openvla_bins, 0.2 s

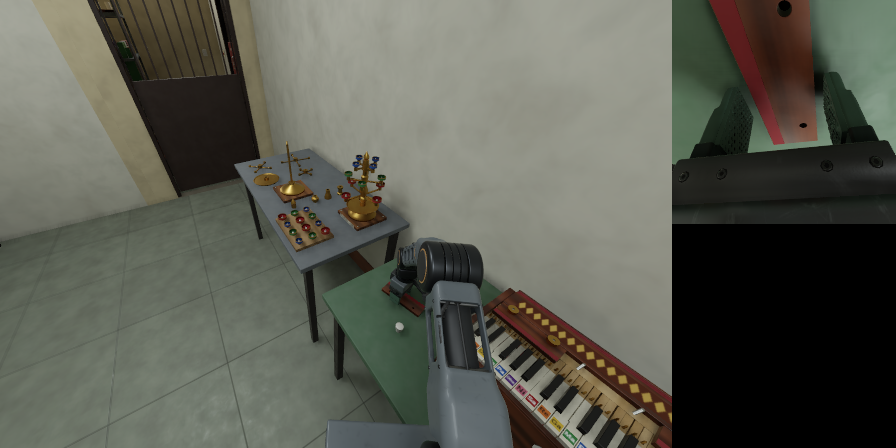R 240 258 916, 1 78 62, -72 44 -54, 64. Base. Camera 792, 0 -79 -62

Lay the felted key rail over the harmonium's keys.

128 130 129 128 128 128 172 128 128 128
